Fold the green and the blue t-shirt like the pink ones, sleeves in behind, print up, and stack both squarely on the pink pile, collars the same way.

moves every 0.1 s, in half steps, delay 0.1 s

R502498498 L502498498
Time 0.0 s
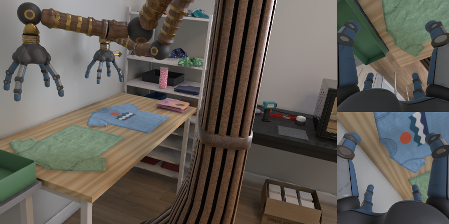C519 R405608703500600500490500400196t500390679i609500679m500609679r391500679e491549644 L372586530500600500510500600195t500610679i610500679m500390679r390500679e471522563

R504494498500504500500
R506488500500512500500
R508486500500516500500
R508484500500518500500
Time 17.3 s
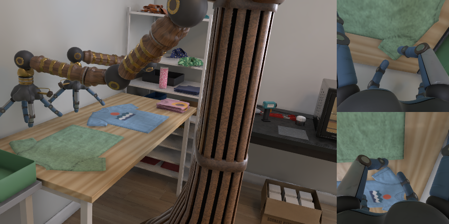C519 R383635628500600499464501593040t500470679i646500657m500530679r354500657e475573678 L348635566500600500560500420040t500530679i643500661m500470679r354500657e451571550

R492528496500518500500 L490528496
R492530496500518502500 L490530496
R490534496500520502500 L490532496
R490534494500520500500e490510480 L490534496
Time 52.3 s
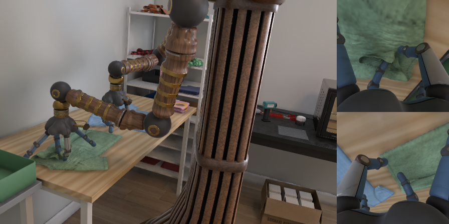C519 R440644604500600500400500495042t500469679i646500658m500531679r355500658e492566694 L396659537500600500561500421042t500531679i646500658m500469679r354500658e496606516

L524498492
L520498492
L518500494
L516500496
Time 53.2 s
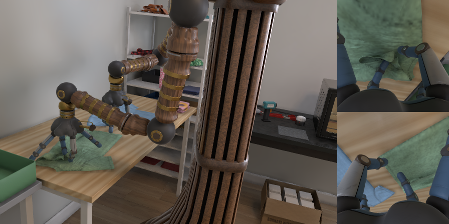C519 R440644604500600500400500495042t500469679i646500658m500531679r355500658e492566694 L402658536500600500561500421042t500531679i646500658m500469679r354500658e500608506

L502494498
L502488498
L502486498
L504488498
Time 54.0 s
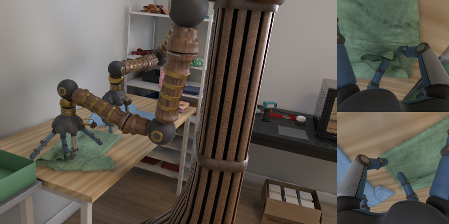C519 R440644604500600500400500495042t500469679i646500658m500531679r355500658e492566694 L404655535500600500561500421042t500531679i646500658m500469679r354500658e500608505

L524498494
L526500494
L526502494
L526502494
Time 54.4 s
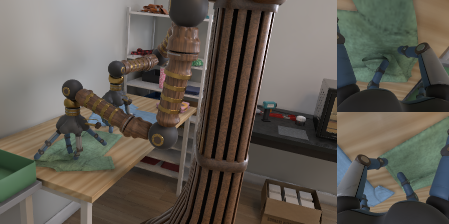C519 R440644604500600499400500495042t500469679i646500658m500531679r355500658e492566694 L409655535500600500561500421042t500531679i646500658m500469679r354500658e502609497

L524500494
L524498496
L522496496e500498466
L520496494
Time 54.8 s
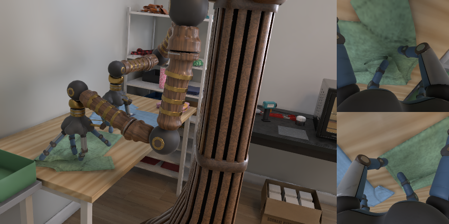C519 R440644604500600499400500495042t500469679i646500658m500531679r355500658e492566694 L414655534500600499561500421042t500531679i646500658m500469679r354500658e504609488

L518496494
L518496494
L516496496
L512496496
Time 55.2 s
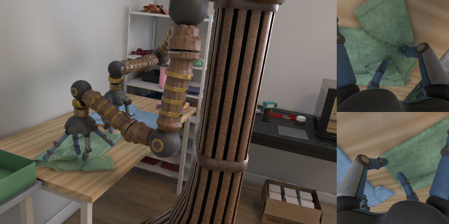C519 R440644604500600500400500495042t500469679i646500658m500531679r355500658e492565694 L417654533500600500561500421042t500531679i646500658m500469679r354500658e504609481

L508498498
hold
hold
hold
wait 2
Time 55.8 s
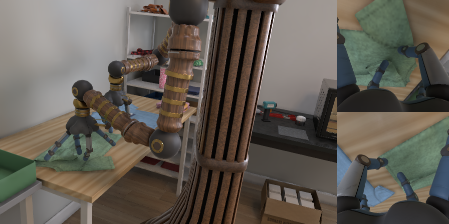C519 R440644604500600500400500495042t500469679i646500658m500531679r355500658e492565694 L418654533500600500561500421042t500531679i646500658m500469679r354500658e504609479

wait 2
R502502500500498500500 L510496500500502500500
R502508502500496500500 L518494502500504500500
R504510502502496500500 L524492502500506500500
R504510502 L526492504502506500500
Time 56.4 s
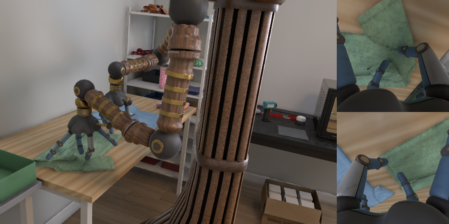C519 R440645605500600500400500493042t500469679i646500658m500531679r355500658e492565695 L421653534500600500559500420042t500531679i646500658m500469679r354500658e504608477

R504510502500496500500 L528492502502506500500
R504512502 L530492502500508500500
R504512504500496500500 L534492502500508500500
R504512504500494500500 L536492504500508500500
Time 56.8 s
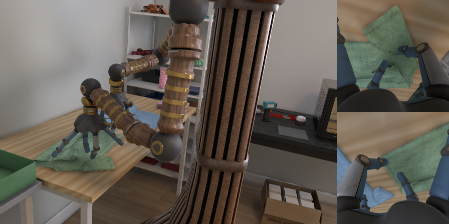C519 R441648606500600500400500490042t500469679i646500658m500531679r355500658e492565695 L427652535500600500555500416042t500531679i646500658m500469679r354500658e505608471

R502512504 L536494502500508498500
R502514502500496500500 L538496502500508498500
R504514502500494500500 L540498500500508500500e500492466
R504514502500494502500 L542500501502508500500e498490464
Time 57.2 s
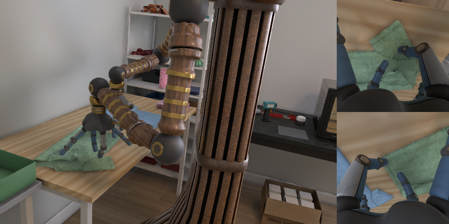C519 R441651607501600500401500486042t500469679i646500658m500531679r355500658e492564695 L435651536500600499550500413042t500531679i646500658m500469679r354500658e506606465

R502514502500496502500e494494502 L542502501502508498500e500492468
R502512502500496500500e492494502 L540504500500508498500
R502512502500496500500 L534508500500508498500
R502512500500496500500 L530512500500508500500
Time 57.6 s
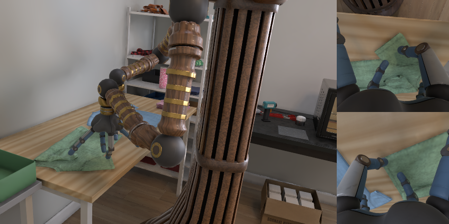C519 R441654607500600500402500483042t500469679i646500658m500531679r355500658e492563696 L444651536500600500544500410042t500531679i646500658m500469679r354500658e506604457

R504512498500496500500 L524514500502508500500
R504510498500496500500 L518516498502508500500
R502510500500496500500 L512518498500508498500
R500510500500496500500 L506518500500506498500
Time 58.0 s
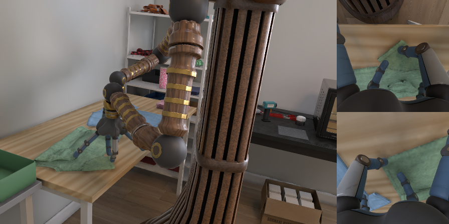C519 R441657608500600500402500480042t500469679i646500658m500531679r355500658e491564696 L448655536500600500538500408042t500531679i646500658m500469679r354500658e507603452

R500508498500496500500 L504518500500506500500
R502506498 L502516500
R502502498500498500500 L502510498
hold
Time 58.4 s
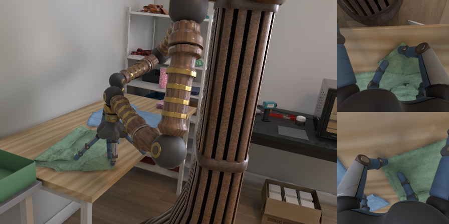C519 R441659608500600500403500477042t500469679i646500658m500531679r355500658e491564695 L449659537500600500535500406042t500531679i646500658m500469679r354500658e506602451

hold
hold
L502498500500502500500
R502500500
hold
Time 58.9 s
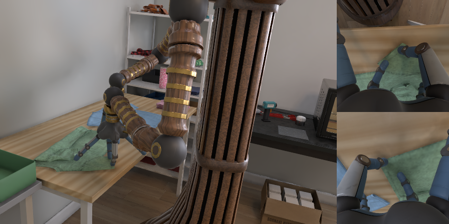C519 R441659608500600500403500477042t500469679i646500658m500531679r355500658e491564696 L449659537500600500535500406042t500531679i646500658m500469679r354500658e506602451

R502500500
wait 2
R500500498 L500502500
R500504498 L498506502
R502506496 L496508504
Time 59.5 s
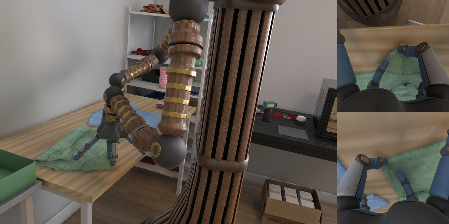C519 R441659608500600500403500477042t500469679i646500658m500531679r355500658e491564696 L449659537500600500534500406042t500531679i646500658m500469679r354500658e506602451

R502506496 L496508504
R500506498 L498506504
R500506498 L498504504
hold
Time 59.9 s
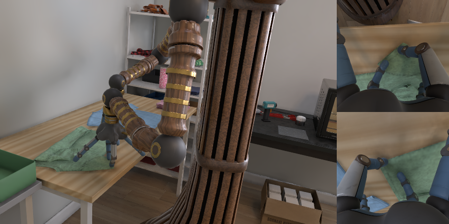C519 R441661607500600500403500477042t500469679i646500658m500530678r355500658e491564695 L448661538500600500534500406041t500531679i646500658m500470679r354500658e506603453

hold
hold
R500504498t500502499m500498499 L502504500t500498499m500502499
R498504498t500508497i496500503m500490496r504500503 Lt500493497i497500503m500510496r504500503
R496504498t500515493i493500506m500479490r507500506 Lt500486493i494500505m500520490r507500506
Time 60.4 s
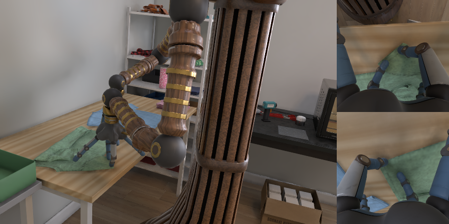C519 R441661607500600500403500477040t500470678i646500658m500529678r355500658e491564695 L447661538500600500534500406040t500530679i646500658m500470678r354500658e506603454

R496502498t500520489i492500506m500472484r508500506 Lt500480489i493500506m500528483r508500506
R496500496t500516491i492500506m500477486r508500506 Lt500483491i492500506m500523486r508500506
R498498496t500510495i492500506m500487492r508500506 Lt500490495i492500506m500513492r508500506
R498498498t500505499i492500505m500494498r508500505 Lt500495498i492500506m500507497r508500505
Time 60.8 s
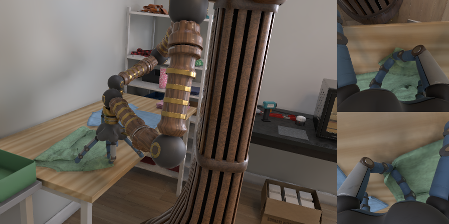C519 R440662607500600500403500477001t500487670i639500663m500508667r361500663e490565694 L447662538500600500534500406001t500513670i640500663m500492667r361500663e506603453

R496498498i492500505r508500505 Lt500494497i492500505m500508496r508500505
R496498498t500508496i492500505m500491496r508500505 Lt500492496i492500505m500510496r508500505
R496498498t500512495i492500505m500488495r508500505 Lt500488495i492500505m500512495r508500505
R496498496t500513495i492500505m500488495r508500504 Lt500486495i492500505m500513495r508500504
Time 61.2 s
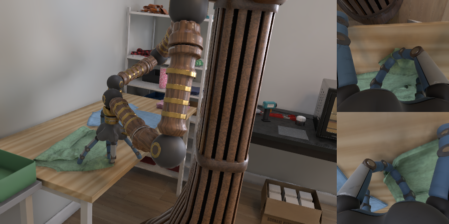C519 R439662607500600500403500477000t500488672i628500670m500505667r372500670e489565694 L447662538500600500534500406000t500514672i629500670m500495666r372500670e506603453

R496500496t500514495i491500504m500487495r509500504 Lt500484493i493500504m500514493r508500504
R496500498i493500503m501487494r508500504 Lt500484493m500515493r507500504
R498498498t500512495i495500502m501487494 Lt500483492m500516492r505500503
R498500498i497500501 Li498500501r504500502
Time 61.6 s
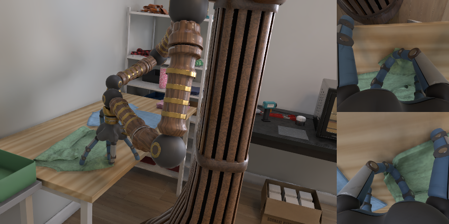C519 R438662606500600500403500477000t500492674i619500675m499505671r381500675e488565693 L447662538500600500534500406000t500512676i622500675m500495670r380500674e506603453

R498500498t500509496m501489494 Li498500501
Rt500508496m501490495 Lt500486491i498500501m500515491
R500500498t500507496m501490495 Lt500487492m500514492
Rt500509494i502500500m501487492r499500500 Lt500485490m500517489r499500500
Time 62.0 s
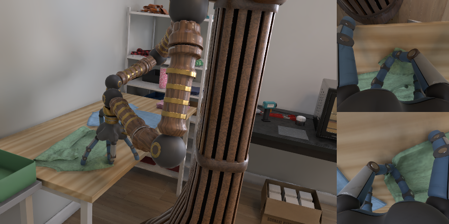C519 R437661606500600500403500477000t500492676i615500677m499506674r384500677e488565693 L447661538500600500534500406000t500511677i619500676m500493674r385500677e506603453

Rt500516489m501478484 Lt500481487i499500500m500522484
Rt500517488i501500500m501477482 Lt500480487m500523484
Ri499500500m501477482 Li499500500r501500500
Rr501500500 Li498500501m500523483
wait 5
R502498498 L498492498502504500500
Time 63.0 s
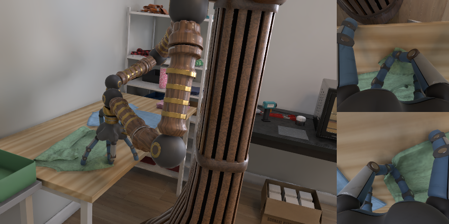C519 R437662606500600500403500477000t500492676i616500677m499505674r384500677e488565693 L447661538500600500534500406000t500511677i616500677m500494674r385500677e506603453

R500494500 L496480498502506500500
R500490500 L494472500500508500500
R502488500 L492468502500510500500e486502510
R502488500 L490468502500512500500
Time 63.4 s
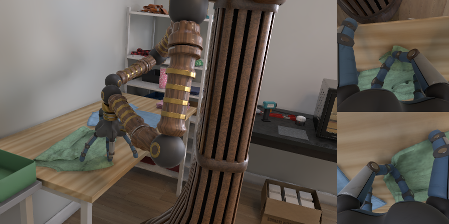C519 R437660606500600500403500477000t500492676i616500677m499505674r384500677e488565693 L446657539500600500530500404000t500511678i616500677m500494674r385500677e506603454

R500488500 L488466500500512502500
R498486500 L486464502500514502500
R500486500m501477483 L482464502500514500500
R500486500 L478466504500514500500
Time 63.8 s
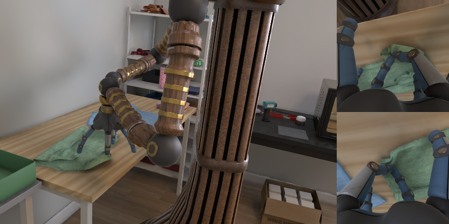C519 R436657607500600500403500477000t500492676i616500677m499505674r384500677e488564694 L443649539500600501520501402000t500511678i616500677m500494674r385500677e503604457

R498488502t500499503i530500481m501503505r470500481 L476468506498514500500
R498490500 L476472504498512500500
R498490500t500501502m501502504 L480478502500510500500e482502520
R498490500t500502499m500498499 L480482502500508502500e462494496
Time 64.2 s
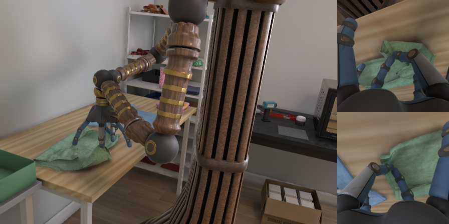C519 R436655607500600499403500477000t500490679i641500662m500508678r359500662e487563695 L437643540501600500510500400000t500511678i616500677m500494674r385500677e501606465

R498492500t500512493i498500502m500484490r502500501 L478484504500508502500e448490485
Rt500520487i492500506m500472480r507500506 L486490502500506500500e464492490
R500498498t500519488i492500506m500474482r508500506
R502498498t500511493i492500506m500483489r508500506
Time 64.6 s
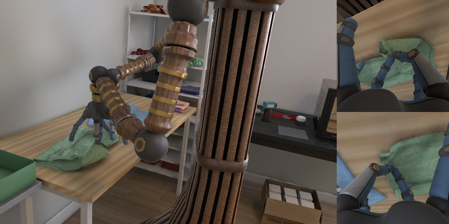C519 R435654607500600500403500477000t500493678i640500663m500506677r359500662e487562695 L434640541501600500504500400000t500511678i616500677m500494674r385500677e493604463

Rt500504497i492500506m500493496r508500506
Rt500500499i492500505m500499499r508500505 L502498498
Ri492500505r508500505
Rt500501499m500499499
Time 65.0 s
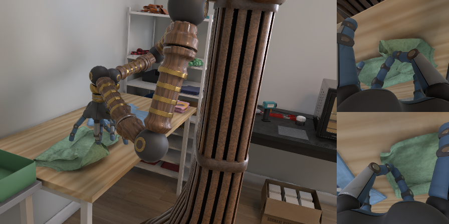C519 R435654607500600500403500477000t500491678i632500668m500507678r368500668e487562695 L434640541500600500505500400000t500511678i616500677m500494674r385500677e493604463

Rr502500501
R502498498500492500500t500500499i501500500m500500499r499500499
R502498498500478500500t500491501i508500495m500510501r492500495
R504498498502466502500t500481501i515500489m500522502r484500489
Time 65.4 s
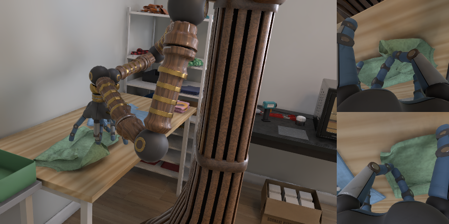C519 R435654607500600500404500472000t500490678i629500671m500508677r372500671e487562695 L434640541500600500505500400000t500511678i616500677m500494674r385500677e493604463

R504500500502462502500t500479501i515500489m500525502r483500488
R502500498500464500500t500484500i512500491m500518501
R502498498500464500500
R504498498500462500500
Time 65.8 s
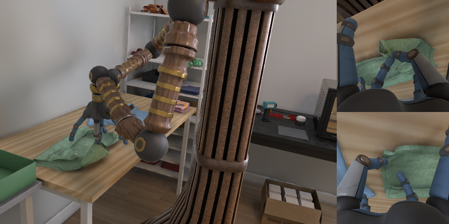C519 R435654607500600500416500447043t500469679i645500659m500531679r355500659e481556696 L434640541500600500505500400000t500511678i616500677m500494674r385500677e493604463

R502498500500462500500t500499500
R502498498500464500500t500501500
R504498498500464500500m500499500
R504498498500462498500
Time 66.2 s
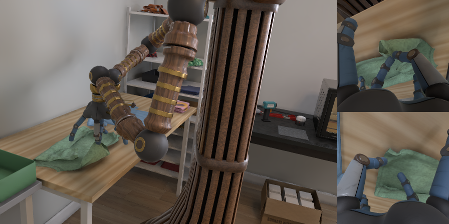C519 R436654607499600500435500424046t500467679i646500658m500533679r354500658e475550697 L434640541500600500505500400000t500511678i616500677m500494674r385500677e493604463

R502496498500462500500
R502498498500464500500
R504498498500464500500
R504498498500464500500e468466496
